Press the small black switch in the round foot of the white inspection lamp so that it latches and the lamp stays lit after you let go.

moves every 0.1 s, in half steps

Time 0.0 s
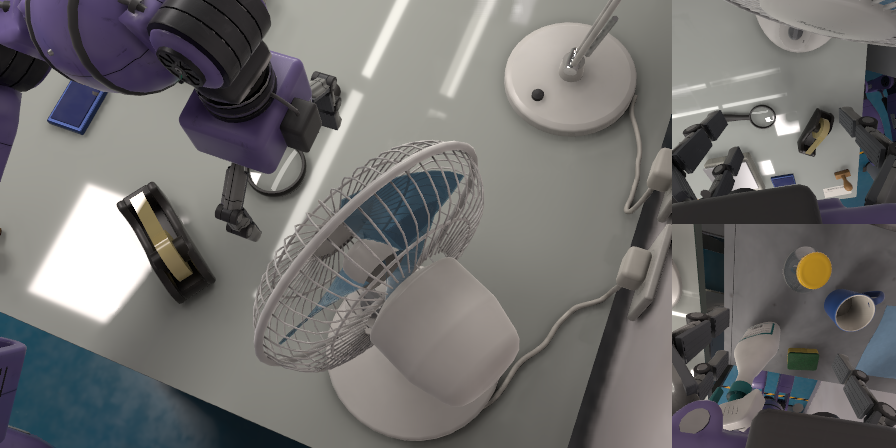C567 R455663204500600500460500408128e396627150 L462672334500600500461500408128e395649366

L500500500500500500460
L508504514502502497460
L520510536504504493460e499516506
L534516556507504488500e504532509
L548524571510506483460e500536512
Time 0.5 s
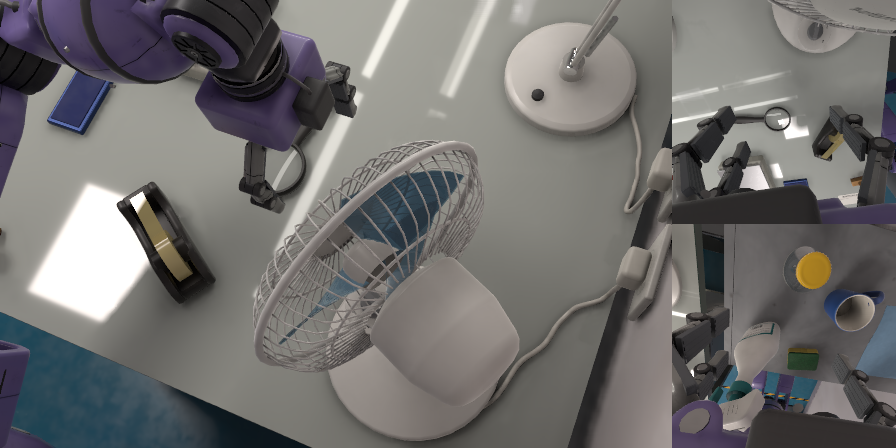C567 R455663204500600500460500408128e396627150 L467674341505600503459505409112e395652368

L556528577511508481460e494524510
L562530575511508481460e491510506
L565532570511508481460e495508504
L570534566513508480460e502518504
L575536558511508478460e511520502
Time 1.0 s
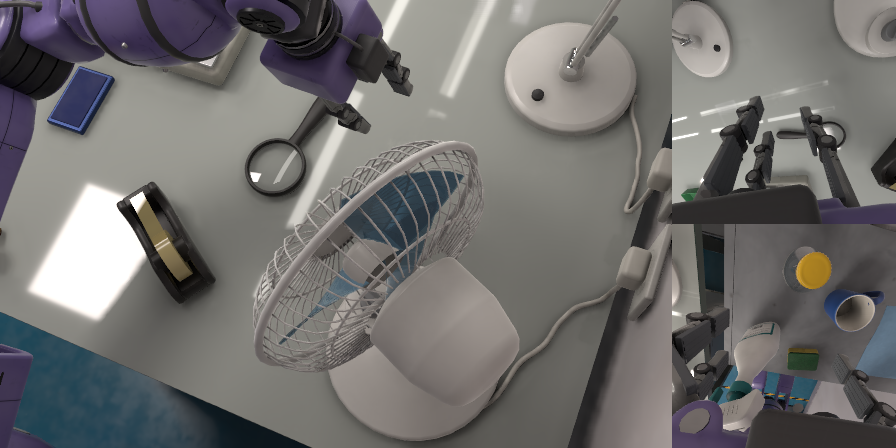C567 R455663204500600500460500408128e396627150 L486684362524596512453522414034e395657369

L579538551511508478460
L581540545513508480475e518516497
L584542539513506480500
L587542530511506478500
L589544524513508480500
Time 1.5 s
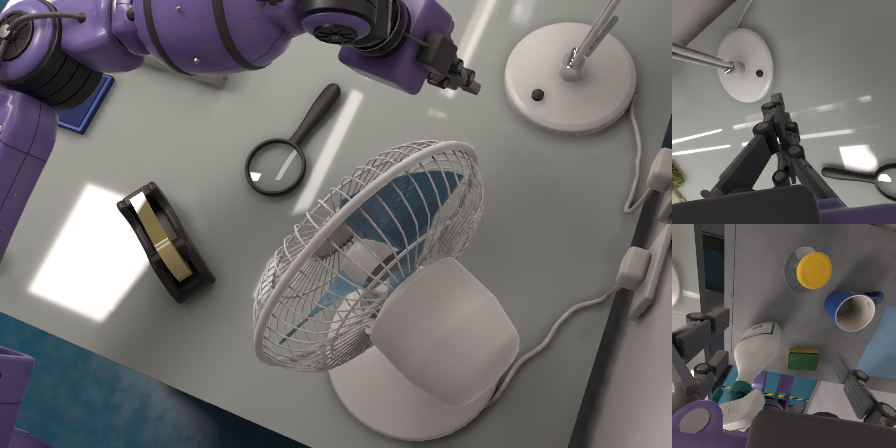C567 R455663205500600500460500408128e396627150 L509695373542589518453538421000e401660367

L590542518513508480500
L589544512511508478500
L590544506510508480500
L591544501508506484500
L578538496506504490500
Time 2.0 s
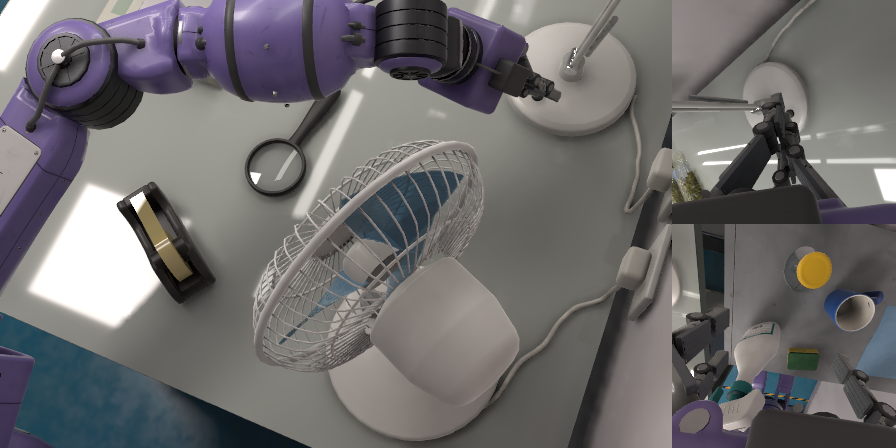C567 R455663205500600500460500408128e396627150 L534708375556580522454552428000e413660360

L560530494
L535518496
hold
L503500499
hold
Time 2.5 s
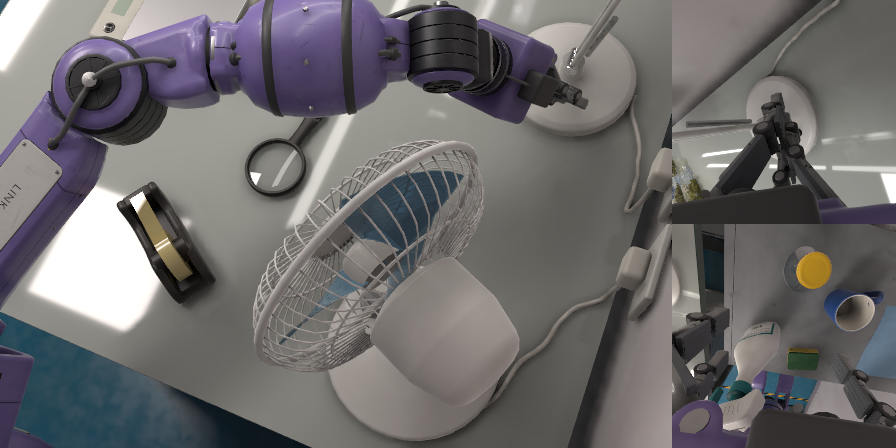C567 R455663205500600500460500408128e396627150 L540710374557579523455553428000e421660354

hold
hold
hold
hold
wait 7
L499504502
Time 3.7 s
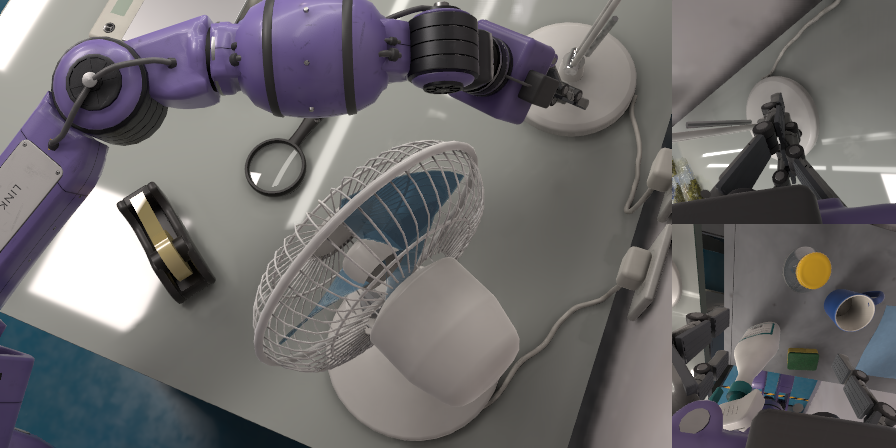C567 R455663204500600500460500408128e396627150 L540711374557579523455553428000e421660354

L499508502
L498510503
L499510502498500499500
L499510502
L499508502
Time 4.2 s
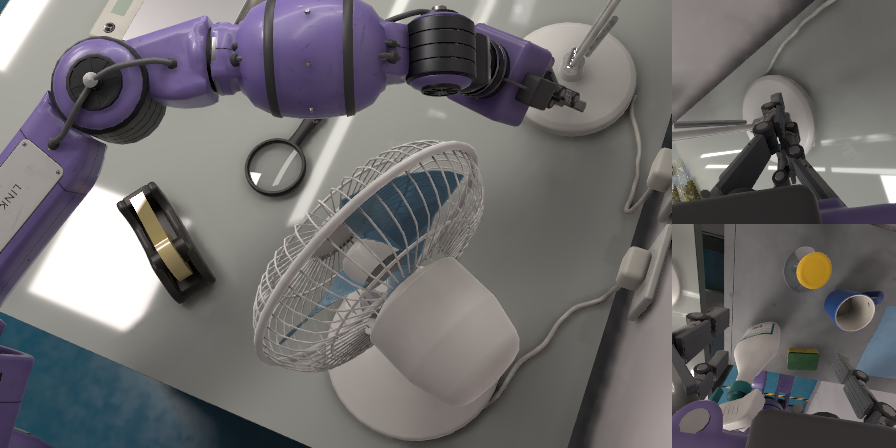C567 R455663204500600500460500408128e396627150 L540713375557579522455553428000e420660354

L499508502
L499510502
L499510502
L500510500
L500512500
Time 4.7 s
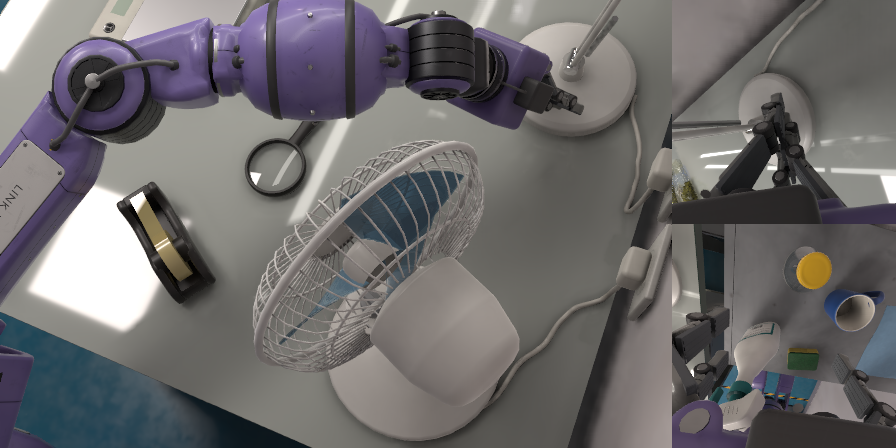C567 R455663205500600500460500408128e396627150 L540716375557579522455553428000e420660354

L501512498
L500510500
L498510499
L498512499
L500514500
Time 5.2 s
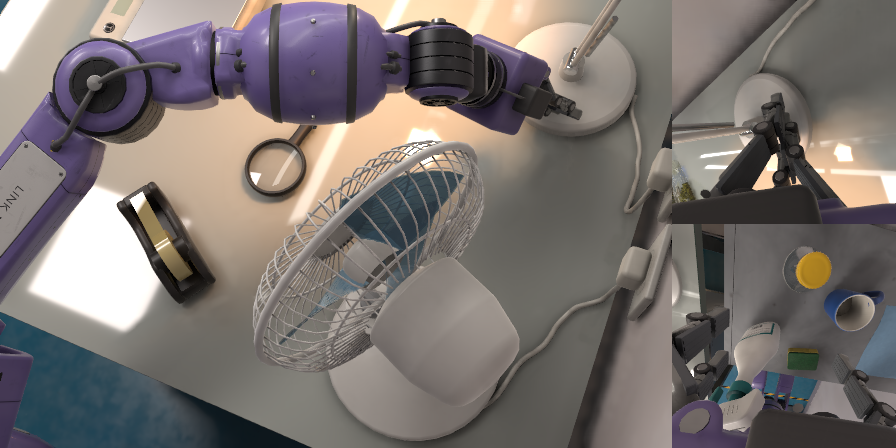C567 R455663204500600500460500408128e396627150 L539718375557579523455553428000e420661354

L500500500
hold
hold
hold
hold
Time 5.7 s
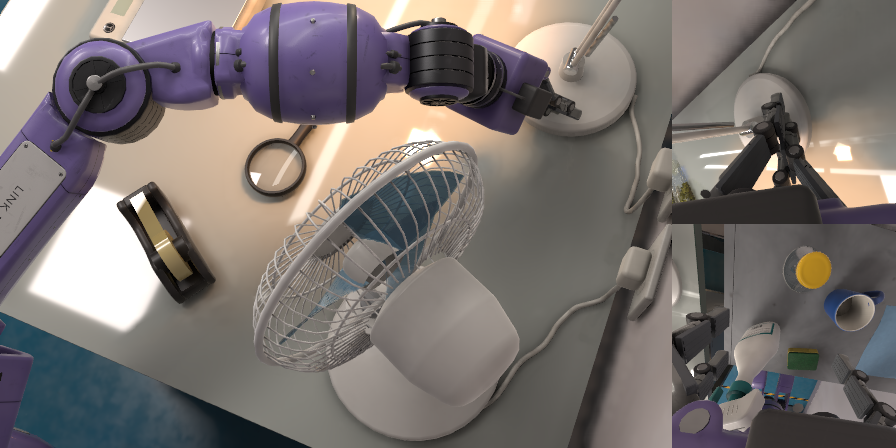C567 R455663204500600500460500408128e396627150 L539718375557579523455553428000e420661354

L502502501
L502500501
L496484500
L487464499501500498540
L467452496501500498540
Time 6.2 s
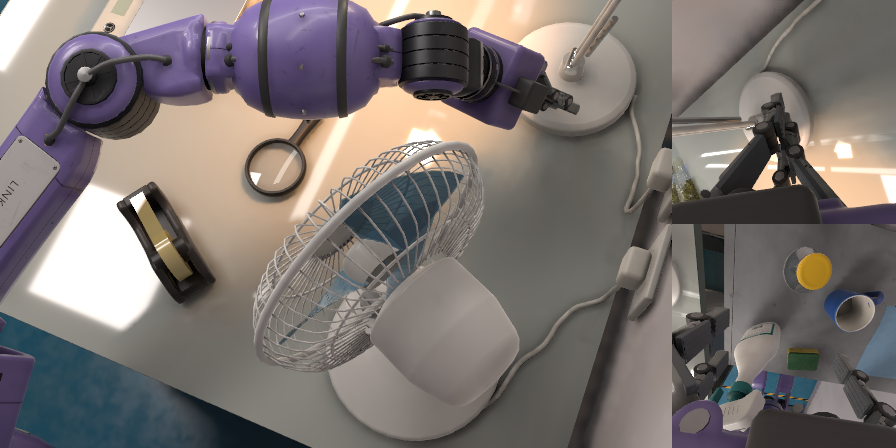C567 R455663204500600500460500408128e396627150 L537713375558578523456554428000e418661356

L446448493500500500540
L431452493500500500540
L425460492499500502540
L424466491499500502540e430508537
L422470490499500502540e431506533
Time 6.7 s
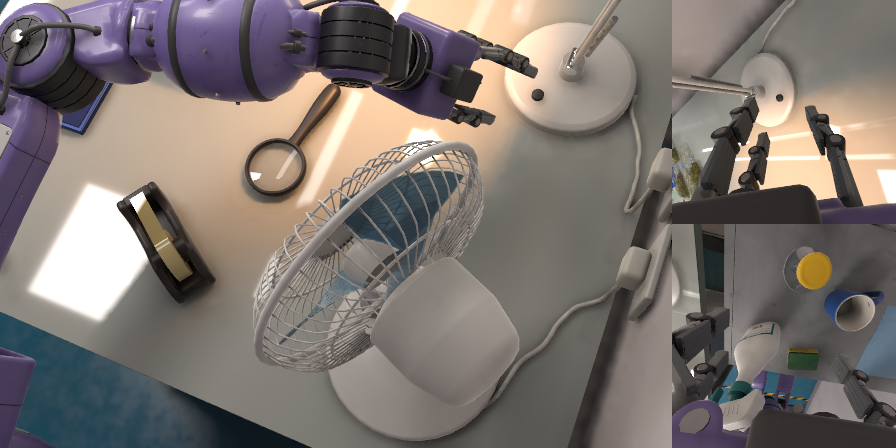C567 R455663205500600500460500408128e396627150 L520702373558578523456554428058e401663368

L432478492499500502540
L450486493499500502540
L473494495499500502532
hold
hold
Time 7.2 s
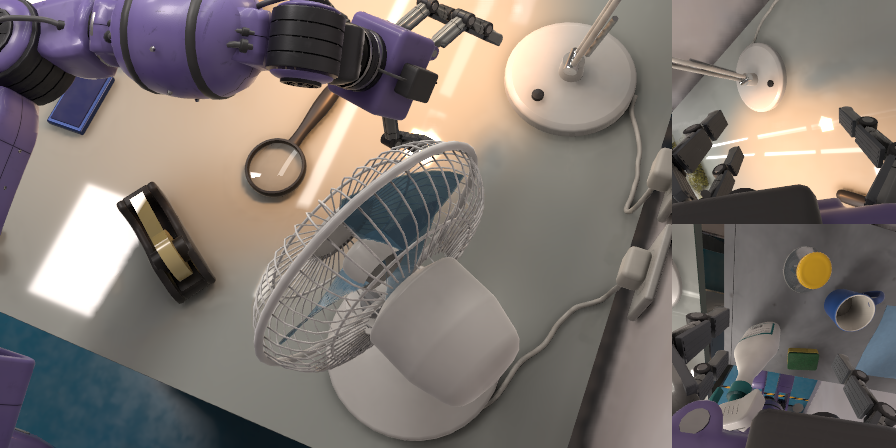C567 R455663205500600500460500408128e396627150 L508698371558578523456554428128e391665372

hold
hold
L500500500
hold
hold
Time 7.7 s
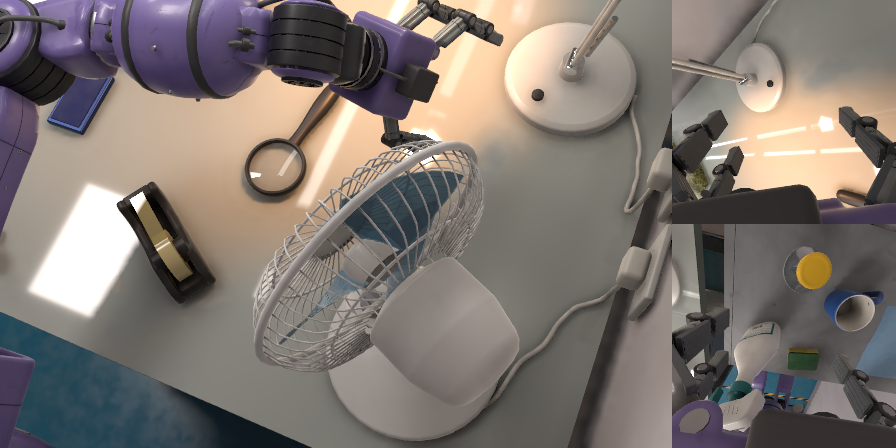C567 R455663204500600500460500408128e396627150 L508699371557579523456553428128e391664372

hold
hold
hold
hold
hold
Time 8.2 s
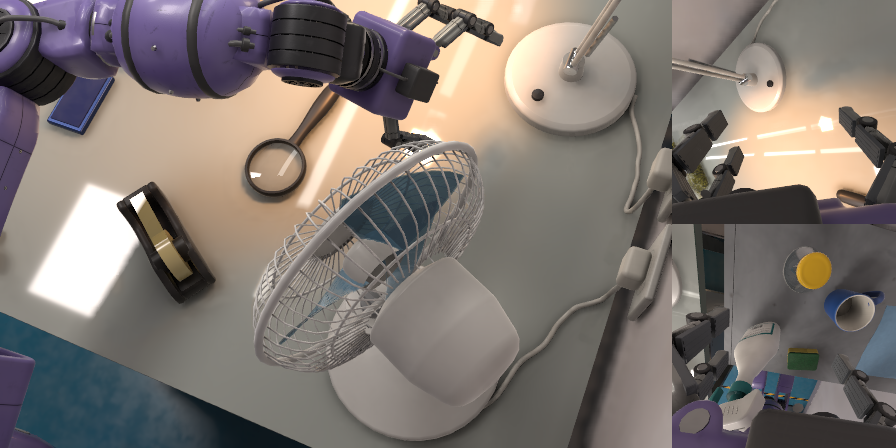C567 R455663204500600500460500408128e396627150 L508699371557579523456553428128e391664372

done
